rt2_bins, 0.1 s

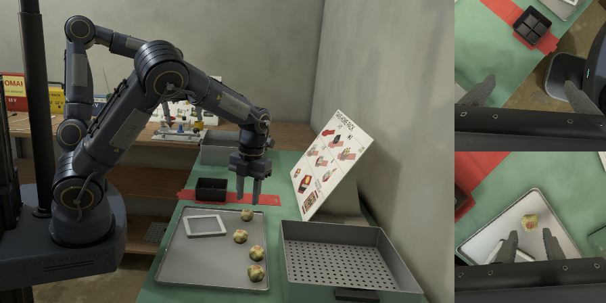R 491 -213 76, 0 0 -100, 56 -83 0, 39. L 410 175 214, 10 -46 -88, -98 -21 0, 110. Base. Camera 79 -1072 507, 35 89 -30, 93 -36 5

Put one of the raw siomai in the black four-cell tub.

0 128 128 128 128 128 128 164 128 128 128 128 128 128 0 128 128 128
